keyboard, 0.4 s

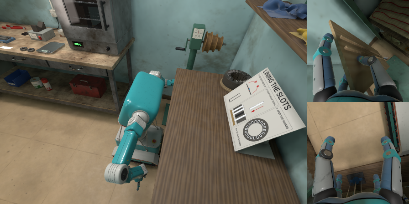R -97 1247 392, -25 97 6, 93 22 28, 126, tips 0 -73 123, 72 0 123, 0 72 123, -72 0 123. L 545 1021 1168, 77 62 -18, -30 9 -95, 3, tips 0 5 122, 75 0 122, 0 -11 122, -88 0 116. Base. Camera 1605, 2 71 71, 100 -3 0

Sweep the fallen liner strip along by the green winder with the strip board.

L> a4 r1 w2 x3
